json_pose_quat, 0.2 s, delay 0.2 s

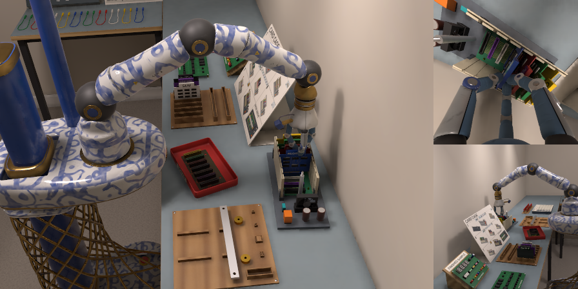R 640 -19 117, -3 -10 -100, 8 99 -10, 5, tips 0 -13 146, 7 6 144, -7 6 144. Base. Camera 320 -1063 1003, 5 78 -63, 100 -9 -3
{"arm": {"position": [0.640, -0.019, 0.117], "rotation": [0.012, -0.042, -0.998, 0.048], "gripper": 0.005, "thumb": [0.000, -0.013, 0.146], "index": [0.007, 0.006, 0.144], "middle": [-0.007, 0.006, 0.144]}, "base": [0.000, 0.000, 0.000]}

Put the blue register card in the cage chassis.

{"arm": {"position": [0.640, -0.019, 0.118], "gripper": 0.018, "thumb": [0.000, -0.017, 0.146], "index": [0.016, 0.009, 0.147], "middle": [-0.015, 0.008, 0.146]}}
